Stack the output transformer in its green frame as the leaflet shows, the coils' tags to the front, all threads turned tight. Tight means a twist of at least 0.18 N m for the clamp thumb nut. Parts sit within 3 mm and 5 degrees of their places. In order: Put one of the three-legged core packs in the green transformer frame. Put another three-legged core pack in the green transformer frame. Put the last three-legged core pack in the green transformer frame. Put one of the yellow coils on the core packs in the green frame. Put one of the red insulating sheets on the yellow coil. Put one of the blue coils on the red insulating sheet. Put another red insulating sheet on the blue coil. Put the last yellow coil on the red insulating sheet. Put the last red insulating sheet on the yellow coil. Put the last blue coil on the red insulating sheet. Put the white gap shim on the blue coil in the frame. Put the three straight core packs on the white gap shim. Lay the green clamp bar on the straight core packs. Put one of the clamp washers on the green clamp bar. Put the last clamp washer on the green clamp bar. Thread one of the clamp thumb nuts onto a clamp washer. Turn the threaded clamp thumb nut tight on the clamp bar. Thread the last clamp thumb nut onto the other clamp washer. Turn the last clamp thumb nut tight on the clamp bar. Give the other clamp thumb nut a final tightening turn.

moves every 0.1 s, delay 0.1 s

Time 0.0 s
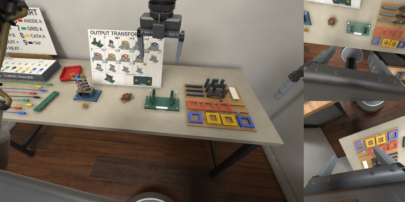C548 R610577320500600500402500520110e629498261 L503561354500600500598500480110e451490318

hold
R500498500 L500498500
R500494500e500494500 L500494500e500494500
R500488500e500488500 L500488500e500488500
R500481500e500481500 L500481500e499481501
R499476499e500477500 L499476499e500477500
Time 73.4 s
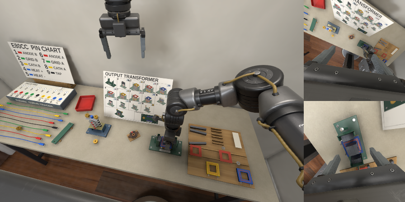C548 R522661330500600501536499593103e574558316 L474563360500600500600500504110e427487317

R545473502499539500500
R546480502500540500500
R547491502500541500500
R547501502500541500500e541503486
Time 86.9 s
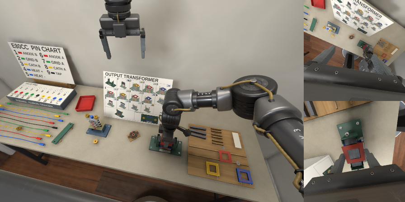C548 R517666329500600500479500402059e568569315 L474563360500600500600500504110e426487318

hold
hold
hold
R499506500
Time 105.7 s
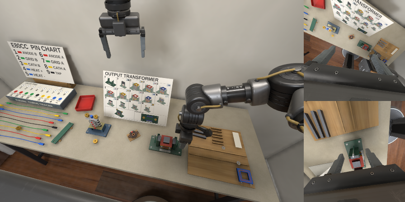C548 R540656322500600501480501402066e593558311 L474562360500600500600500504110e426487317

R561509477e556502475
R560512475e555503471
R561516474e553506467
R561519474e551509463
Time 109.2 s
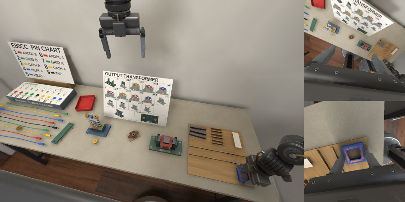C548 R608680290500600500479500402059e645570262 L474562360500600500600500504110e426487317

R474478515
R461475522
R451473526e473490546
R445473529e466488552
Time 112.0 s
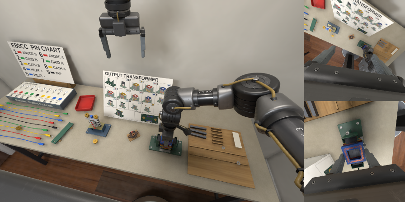C548 R516664330500600500479500402059e568567315 L474562360500600500600500504110e426487317

hold
hold
hold
R500504500
R500508500499500500510
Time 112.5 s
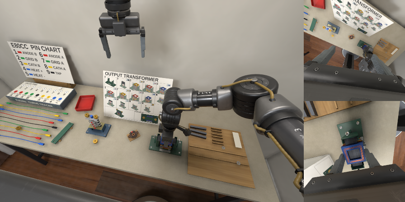C548 R516665330500600500479500402059e568568315 L474562360500600500600500504110e427487317

R500508499499500500506
R500503500500500500500
hold
hold
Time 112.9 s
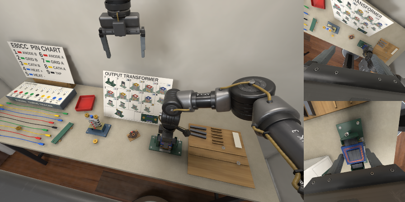C548 R516667330500600500479500402065e568569315 L474562360500600500600500504110e427487317

R500500499
hold
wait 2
R501488500500499500500
R505476500500498500477
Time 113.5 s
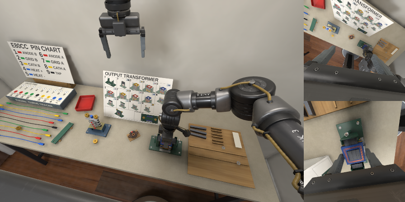C548 R517666329500600500479500402065e568569315 L474562360500600500600500504110e427487317

R519466502500492500500e521470502
R535465502500485500500e533466500
R549470503500479500500e544467496
R556478504500476500500
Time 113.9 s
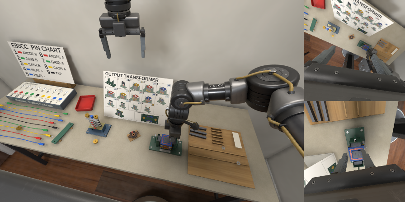C548 R528654330500600500496500400042e580557315 L474563360500600500600500504110e427487317

R561488504499474500500
R561496504499474500500
R560505504500474500500
R560510504500474500500
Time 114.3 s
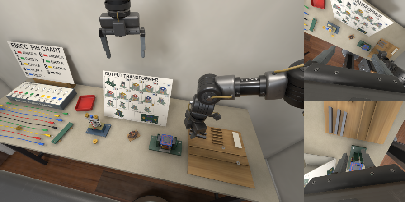C548 R551651332500600500530500405042e598552309 L474562360500600500600500504110e426487317

R560515504500474500500e537498482
R561518504500473500500
R560521504500473500500
R560523504500474500500e532515478
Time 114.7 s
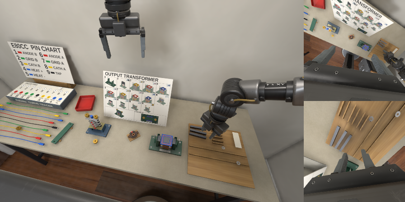C548 R574658333500600500561500421042e612552302 L474562360500600500600500504110e426487317

R560524504501474500500
R560524504501473500500
R560524504501473500500e521517483
R560523504500474499500e517518484
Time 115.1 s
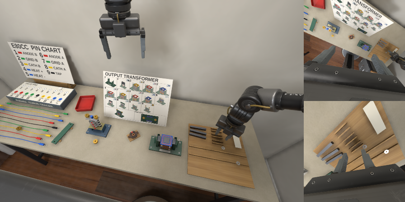C548 R597668335499600500585500447042e622559295 L474563360500600500600500504110e426487318

R558522503500475499500e515520484
R554519504501476500500e510516490
R541517503501481500500e506517493
R526512502500488500500e502514495
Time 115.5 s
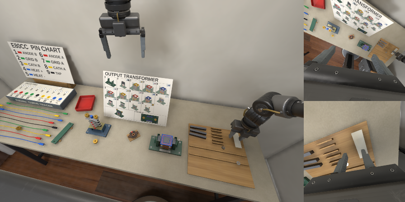C548 R617675336500600500597500474042e626565290 L474562360500600500600500504110e426487317

R511507501
R503503500500498499500
hold
hold
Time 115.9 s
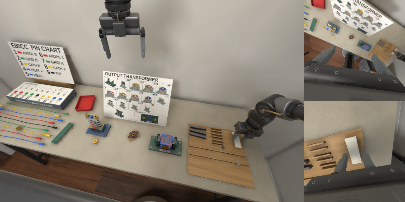C548 R620677336500600500598500480042e626568290 L474562360500600500600500504110e426487317

hold
R500503500
R500506500
R500509499
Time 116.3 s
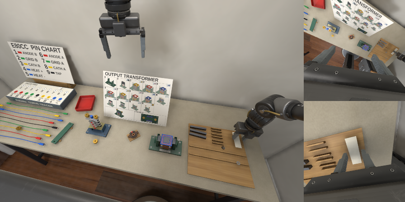C548 R620678336500600500598500479042e625569290 L474562360500600500600500504110e426487317

R500509499
R499507500
hold
hold
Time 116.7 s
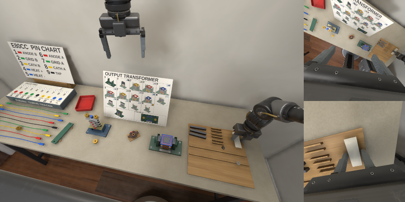C548 R620681336500600500598500479042e625571290 L474562360500600500600500504110e426487317

hold
R500500500501500500486
hold
hold
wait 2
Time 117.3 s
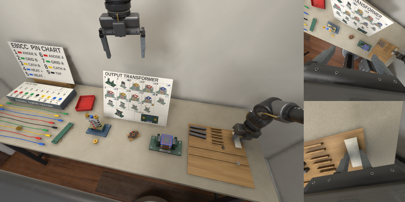C548 R620681336500600500598500479032e625571290 L474562360500600500600500504110e426487317

hold
R500500499500500500494
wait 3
R498495500499499500500
R494489500500497500500
R484484499500493500500
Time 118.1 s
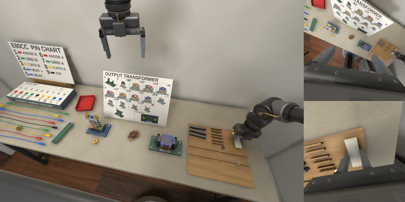C548 R619679336500600500598500481032e625569290 L474562360500600500600500504110e426487317

R473482498500489500500
R460481497500483500500
R450479497500478500500
R444478496499475501500
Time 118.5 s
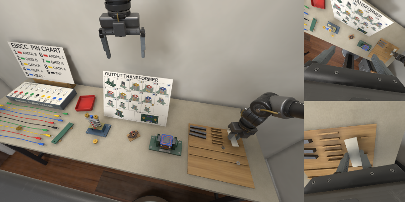C548 R606672335501600501600499501032e625563292 L474562360500600500600500504110e426487317

R441477496499475501500
R440477496500474500500
R439478495500474500500e472482523
R440478496500474500500
